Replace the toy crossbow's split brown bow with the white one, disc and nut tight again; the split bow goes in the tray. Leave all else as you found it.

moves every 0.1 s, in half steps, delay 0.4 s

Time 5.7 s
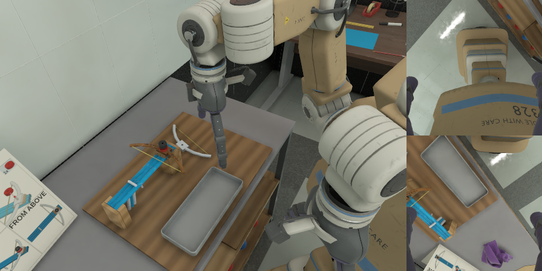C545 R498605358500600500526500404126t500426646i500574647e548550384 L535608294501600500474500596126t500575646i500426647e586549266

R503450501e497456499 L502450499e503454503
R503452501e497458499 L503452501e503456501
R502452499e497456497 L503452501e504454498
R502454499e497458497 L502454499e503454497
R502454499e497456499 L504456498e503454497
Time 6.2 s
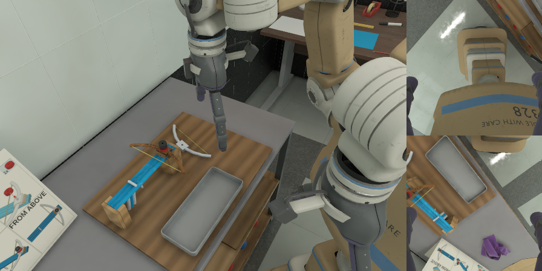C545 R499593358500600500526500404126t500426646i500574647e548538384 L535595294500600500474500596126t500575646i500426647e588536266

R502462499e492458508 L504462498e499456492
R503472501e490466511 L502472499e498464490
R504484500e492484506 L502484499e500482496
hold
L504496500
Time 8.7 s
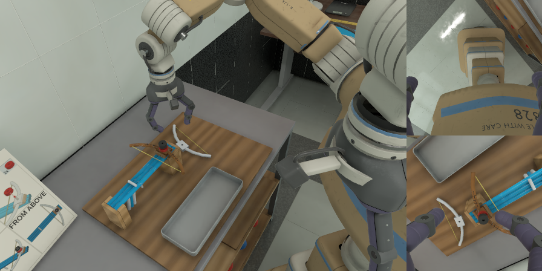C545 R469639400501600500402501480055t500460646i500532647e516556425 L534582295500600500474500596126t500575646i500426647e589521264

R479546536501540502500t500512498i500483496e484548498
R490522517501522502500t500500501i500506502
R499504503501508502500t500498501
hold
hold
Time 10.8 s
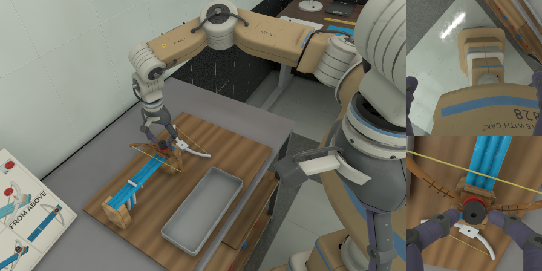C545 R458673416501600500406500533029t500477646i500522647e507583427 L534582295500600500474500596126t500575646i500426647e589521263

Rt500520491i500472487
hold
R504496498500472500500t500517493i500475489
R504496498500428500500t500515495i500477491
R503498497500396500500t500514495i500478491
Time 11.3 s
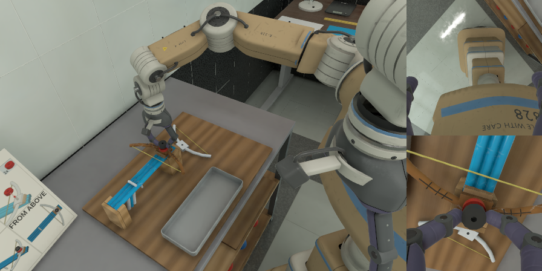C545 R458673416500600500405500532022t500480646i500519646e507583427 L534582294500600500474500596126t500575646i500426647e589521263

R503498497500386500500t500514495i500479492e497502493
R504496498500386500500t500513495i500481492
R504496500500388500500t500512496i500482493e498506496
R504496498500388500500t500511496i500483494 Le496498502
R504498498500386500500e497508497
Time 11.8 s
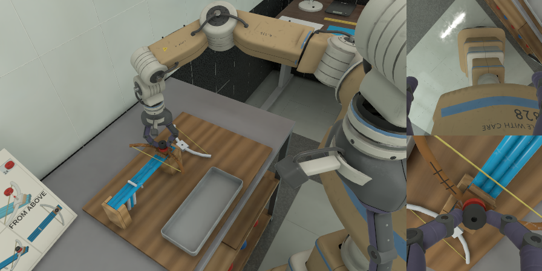C545 R458673416500600500402500479021t500481646i500519646e507582427 L534582294500600500474500596126t500575646i500426647e589521264

R504496498500386500500i500484494
R504498498500388500500t500511496e497510497
R504498498500386500500
R504498498500388500500
R504496498501386502500e498504496
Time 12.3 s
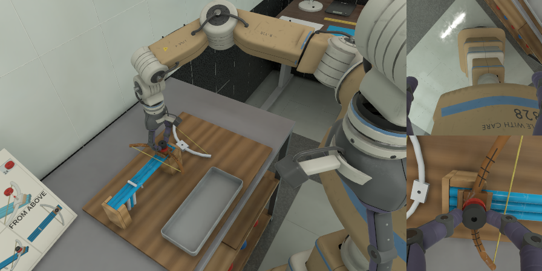C545 R458673416500600500467500406021t500481646i500519646e508582427 L534582294500600500474500596126t500575646i500426647e589521263

R504496498501388502500
R504498498500388500500e496502491
R504496498502388499500e495502494
R504496498500386500500
R504498498500388500500e497504499
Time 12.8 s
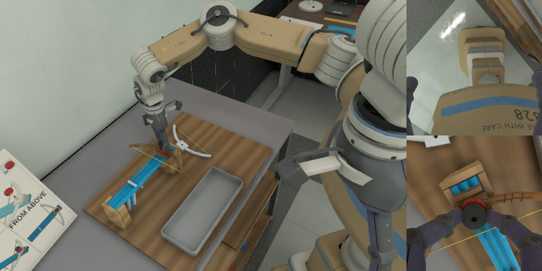C545 R458673416500600499565500424022t500481646i500519646e508582427 L534582294500600500474500596126t500575646i500426647e589521264

R504496498501388502500
R504496498500388500500e498502495
R504496498500388500500e497504493
R504496498500388500500e497506499
R504498498500388500500
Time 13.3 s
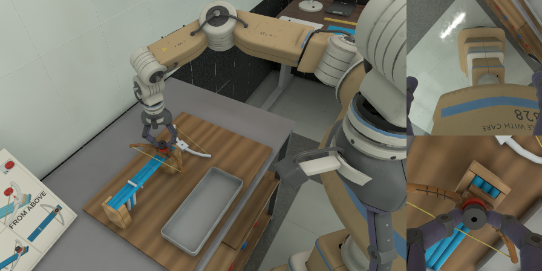C545 R458673416500600500599500517022t500481646i500519646e507582427 L534582294500600500474500596126t500575646i500426647e589521263

R504498498500386500500e497504499
R504496498500388500500
R502496499500390500500t500510497i500485495
R502496499500416500500t500505499i500493498
R504496498498460501500t500499500i500501500
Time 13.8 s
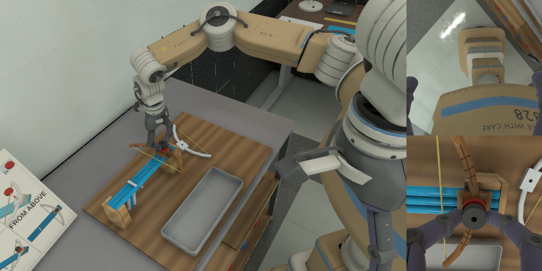C545 R458673416501600500537500593022t500481646i500519646e507582427 L534582295500600500474500596126t500575646i500426647e589520263

Rt500498500i500502500
Rt500496500i500504500
R504496498501500502500t500496500
Rt500498500i500503500
R504496498500500500500t500499500i500502500
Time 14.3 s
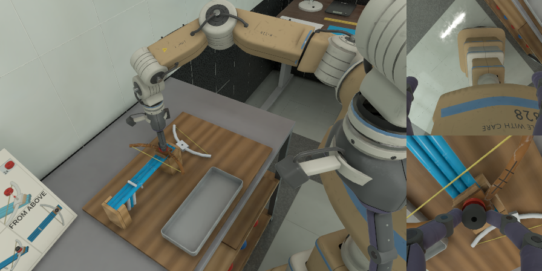C545 R458673416500600500470500595024t500479646i500520647e507580426 L534582294500600500474500596126t500575646i500426647e589521263

R504496498t500499500
Ri500501500
hold
R504496498500528500500
R504494498500572500500
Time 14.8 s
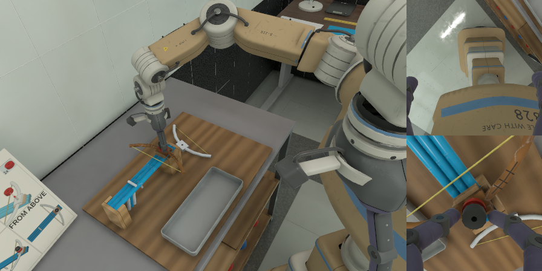C545 R458673416500600500469500595032t500475646i500524647e507580427 L534582294500600500474500596126t500575646i500426647e589521263

R504494500502602499500
R504496498500610500500
R504498498500612500500
R504496498500612500500
R504496498502610499500
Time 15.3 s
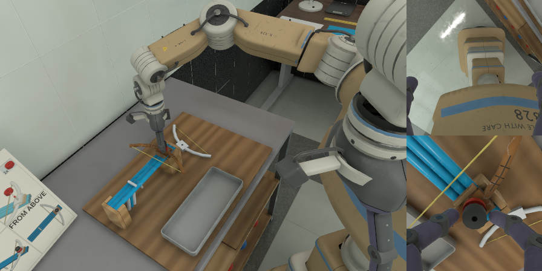C545 R458672416500600500502500600034t500475646i500525647e507582427 L534582294500600500474500596126t500575646i500426647e589521263

R504496498502608499500e496504495
R504496498500610500500
R504496498500612500500e498502495
R504496498500610500500
R503496497500610500500e497500497
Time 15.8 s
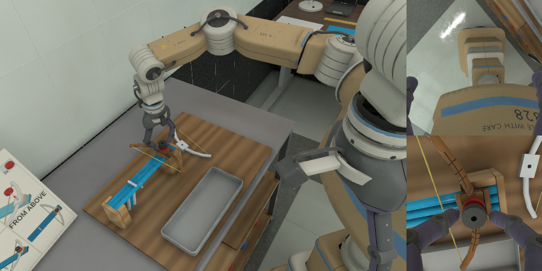C545 R458673416501600500586500551034t500475646i500525647e507585428 L534582295500600500474500596126t500575646i500426647e589521263

R504498498502610499500e495496494
R504496498502608499500
R504496498500608500500e498502495
R504498500500610500500
R504496498500612500500e497502497
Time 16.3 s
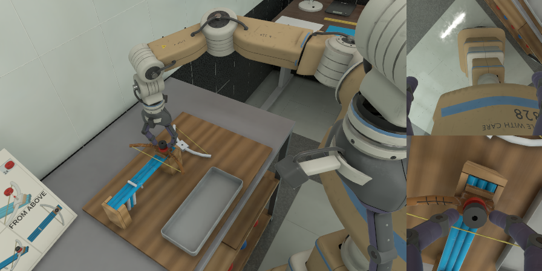C545 R458673416500600499588500453034t500475646i500525647e507585428 L534582295500600500474500596126t500575646i500426647e589521263

R505496498500612500500e498502496
R504496498500610500500e497500499
R504498498500610500500e498500495
R504496498500610500500
R504494498500612500500e498500495
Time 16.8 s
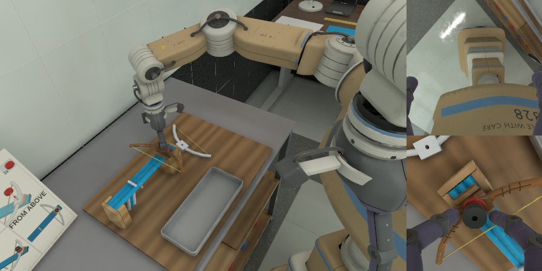C545 R458673416500600500507500400034t500475646i500525647e507586428 L534582295500600500474500596126t500575646i500426647e589521263

R504496500500612500500e499496492
R504496498500608500500
R504496498500610500500e498504495
R504498498500612500500t500501500i500499500
R504498498500584500500t500505500i500495500
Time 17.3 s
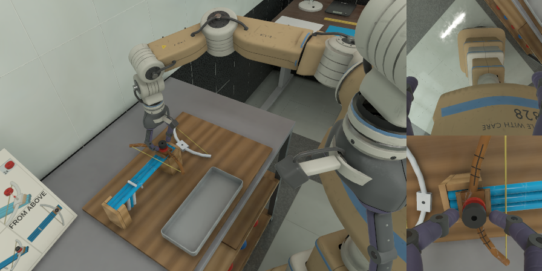C545 R458672416500600500419500441034t500475646i500525647e507585428 L534582295500600500474500596126t500575646i500426647e589521263

R504498498500538500500
R504498498t500505500i500495500
Rt500506498i500492497
R504498498501472502500t500513495i500481493e499490494
R504498498501428502500t500519491i500471486
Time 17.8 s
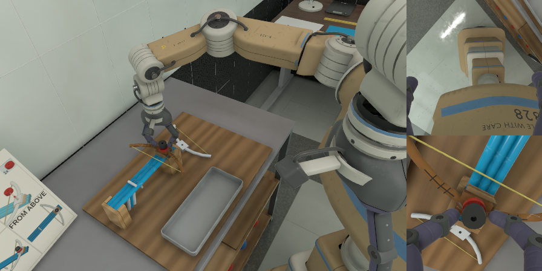C545 R458673416500600500403500523028t500477646i500522647e507587428 L534582294500600500474500596126t500575646i500426647e589521264

R504496498500398500500t500519492
R504496498500388500500t500520491i500471486
R504496498500388500500
R504496498500390500500i500470486
R504496498500388500500
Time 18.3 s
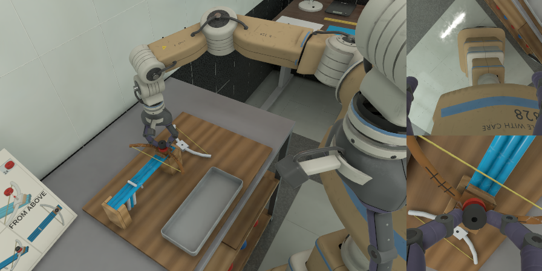C545 R458673416500600500400500491021t500481645i500519646e507585428 L534582294500600500474500596126t500575646i500426647e589521263

R504496498500388500500e498498495
R504496498500390500500
R504496498500388500500e497502493
R504496498501388502500e498504495
R504496498501388502500
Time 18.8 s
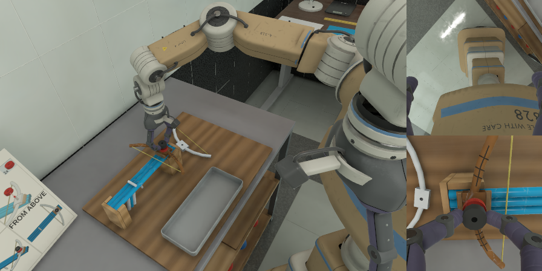C545 R458673416500600500456500410021t500481645i500518646e507582427 L534582294500600500474500596126t500575646i500426647e589521263

R504496498500390500500e497504497
R504496498500388500500
R504496498500388500500e497502493
R504496498500386500500e497506497
R504496498500390500500
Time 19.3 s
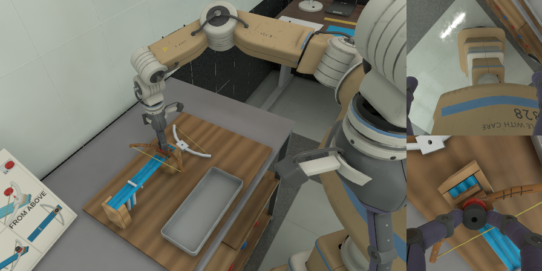C545 R458673416500600500554500416021t500481645i500518646e507582427 L534582295500600500474500596126t500575646i500426647e589521264

R504496498501388502500e498500495
R504496498501386502500
R504496498500386500500e498504495
R504496498500386500500
R504496498500386500500e497508499
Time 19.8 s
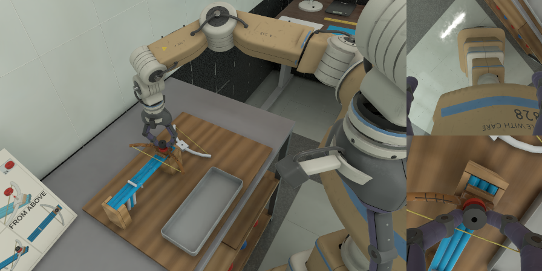C545 R458673416501600500600499501021t500481645i500518646e507582427 L534582295500600500474500596126t500575646i500426647e589521263

R504496498500388500500
R504496498500388500500e497504499
R504496498500388500500
R504496498500390500500t500519492i500472487
R504494498500416500500t500509497i500486495
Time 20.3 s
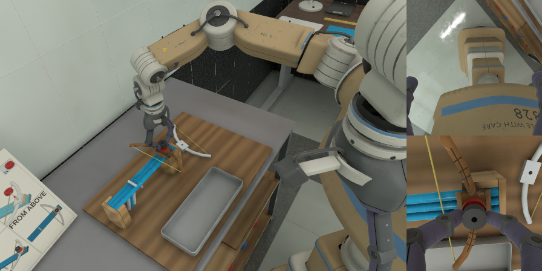C545 R458673416500600500550500587021t500481645i500518646e507582427 L534582295500600500474500596126t500575646i500426647e589521263

R504494498498460501500t500499500i500500501
Rt500498500i500502500
Rt500496500i500504500
hold
hold
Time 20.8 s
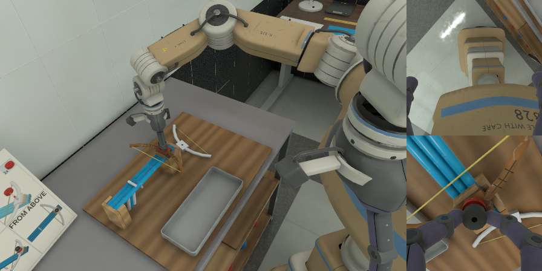C545 R458673416500600500465500594022t500481645i500519646e507580426 L534582294500600500474500596126t500575646i500426647e589521263

R504496498500508500500t500499500i500502500
R504496498500546500500t500499500
R504494498502586499500t500499500
R504494500502606499500i500501500
R504496498500610500500t500499500
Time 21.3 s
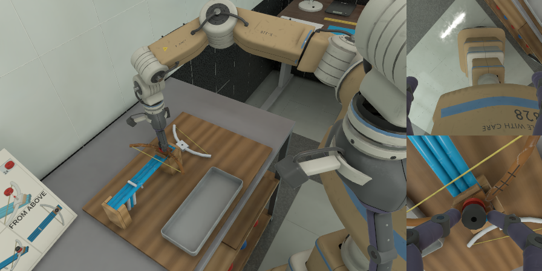C545 R458673416500600500465500594030t500476646i500523646e507580426 L534582294500600500474500596126t500575646i500426647e589521263

R504498498501610502500
R504498500502610499500
R504496498500612500500
R503496497500610500500e497504497
R504496498500610500500
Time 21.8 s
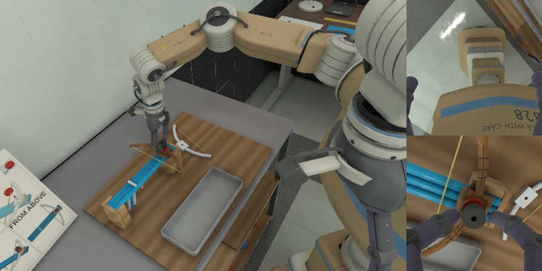C545 R458672416500600500544500590033t500475646i500524646e508584428 L534582294500600500474500596126t500575646i500426647e589521263

R504496498500612500500e498500495
R504496498500610500500
R504496498502610499500e495498494
R505498498502610499500
R504496498500610500500e498500495
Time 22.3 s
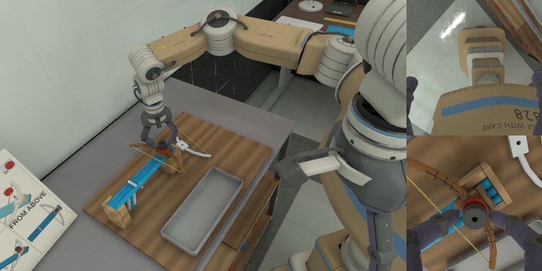C545 R458672416500600500599500510033t500475646i500525646e508586428 L534582294500600500474500596126t500575646i500426647e589521263

R504496498500610500500e497500497
R504496498500608500500
R504496498500610500500e498502495
R504496498500610500500e498494495
R504496498500610500500
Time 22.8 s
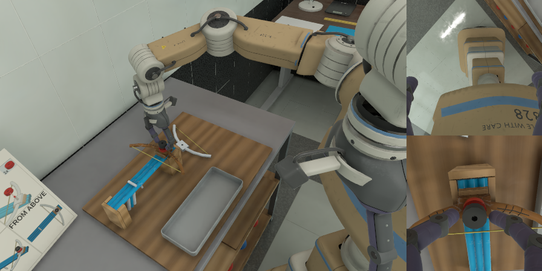C545 R458672416500600500561500421033t500475646i500525646e507585428 L534582294500600500474500596126t500575646i500426647e589521263

R504496498500612500500e497502499
R504496500500610500500
R504496498500612500500e498496495
R504498498500610500500
R503496497500610500500e497502493
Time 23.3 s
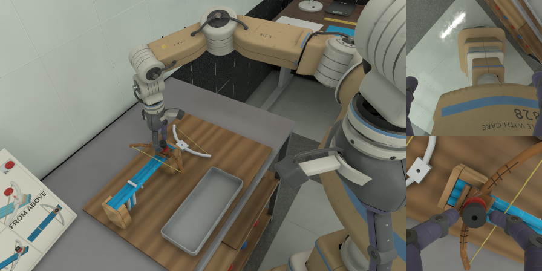C545 R458672416500600500466500406033t500475646i500525646e508586428 L534582294500600500474500596126t500575646i500426647e589521264

R506496499500612500500e498500496
R504496498500602500500t500504500i500496500 Le496500502
R504498498500564500500
R504500498500524500500t500504500i500496500
R504496498t500499500i500499500
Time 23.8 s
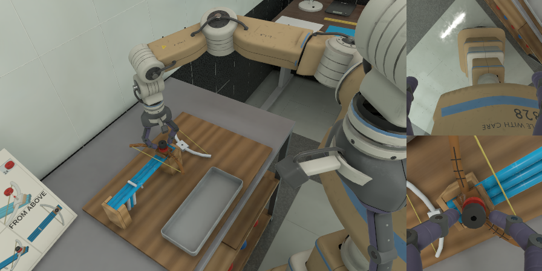C545 R458672416500600500402500480033t500475646i500525646e508585428 L534582294500600500474500596126t500575646i500426647e589521263

R504498498501492502500t500505499i500492498
R504498498501454502500t500514496i500480493e499490494
R504498498500414500500t500521491i500471486
R504496498500394500500t500520491i500471486
R504496498500390500500t500521491i500470486
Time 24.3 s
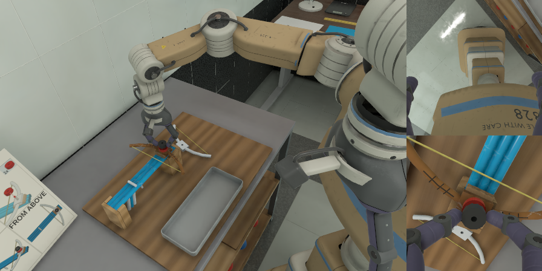C545 R458673416500600500402500519026t500478646i500521646e508587428 L534582294500600500474500596126t500575646i500426647e589521264

R504496498500390500500t500520492
R504496498500388500500
R504496498500390500500
R504496498501390502500e498498495
R504496498501392502500e497506499
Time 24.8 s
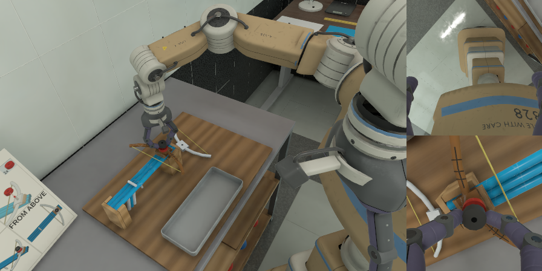C545 R458673416500600500420500441021t500481645i500518646e508583427 L534582295500600500474500596126t500575646i500426647e590521264

R504496498500390500500
R504496498500388500500e497502493
R504496498500390500500
R504496498500390500500e497502493
R504496498501392502500e498504496
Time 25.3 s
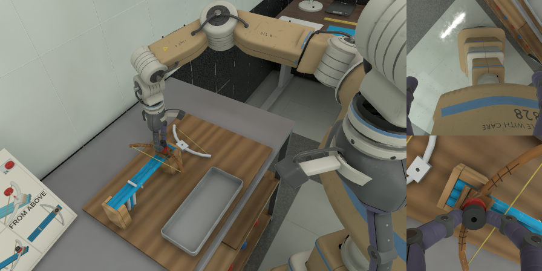C545 R458673416500600500507500400021t500481645i500518646e507582427 L534582295500600500474500596126t500575646i500426647e589520263

R504496498501390502500i500472487e497506497 Le495500502
R504496498500388500500
R504496498500388500500e496506495
R504496498500388500500
R504496498500386500500
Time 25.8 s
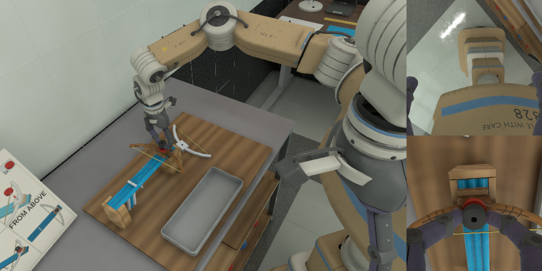C545 R458673416500600500588500453021t500481645i500518646e508582427 L534582294500600500474500596126t500575646i500426647e590521264

R504496498501390502500e498504496
R504496498500390500500t500519492i500472487
R504496498500390500500e498502495
R504496498500390500500e498506501
R504496498500388500500t500518493i500473488
